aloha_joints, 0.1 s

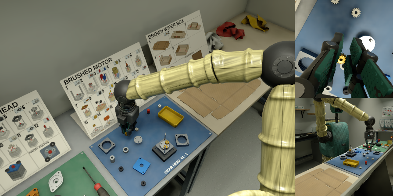R joints 148 14 39 109 -37 -56 104, 652 -9 82, 2 1 -100, -79 -61 -2, 14. Torso joints 448. Camera 113 147 890, 61 -28 -74, -40 -92 1
[2.579, 0.244, 0.681, 1.902, -0.641, -0.985, 1.812, 0.12, 0.448]

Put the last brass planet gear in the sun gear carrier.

[2.650, 0.311, 0.672, 1.964, -0.637, -1.026, 1.801, 0.10, 0.448]
